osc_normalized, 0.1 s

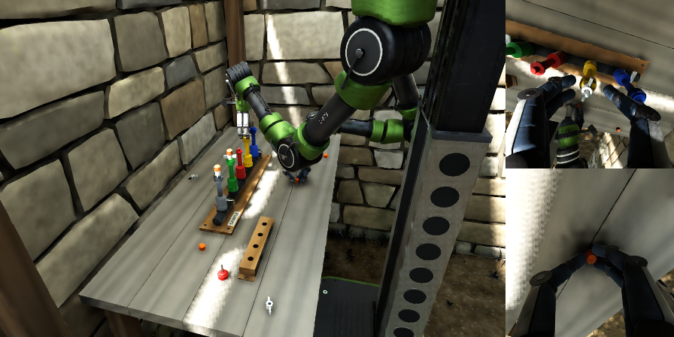R 299 -170 818, -1 0 -100, -82 -57 1, 7, tips 0 -13 144, 12 12 146, -12 12 146. L 500 -183 992, -1 4 -100, 17 -98 -4, 40, tips 0 29 146, 12 -28 147, -12 -29 147. Base. Camera 133 889 1476, 27 -83 -50, -96 -28 -5

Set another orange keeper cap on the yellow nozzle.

[0.000, 0.000, 0.000, 0.000, 0.000, 0.000, 1.00, 0.000, 0.000, 0.000, 0.000, 0.000, 0.000, 0.000, 0.000, 0.000, -0.003, 0.000, 0.032, 0.000, 0.000, 0.000, 0.36, 0.000, 0.000, 0.000, 0.000, 0.000, 0.000, 0.000, 0.000, 0.000, 0.000, 0.000, 0.000]
